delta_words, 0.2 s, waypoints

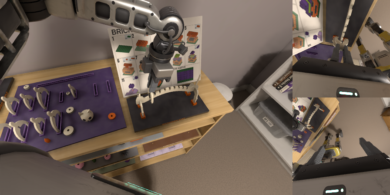R 319 -47 119, 0 100 0, 96 0 -29, 110. L 18 345 307, -17 98 -5, 29 0 -96, 13. Base. Head 17 53. Camera 506, 0 80 60, 100 0 0

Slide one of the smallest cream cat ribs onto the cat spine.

R right 0 L left 1 down 2 close 13 B500500500
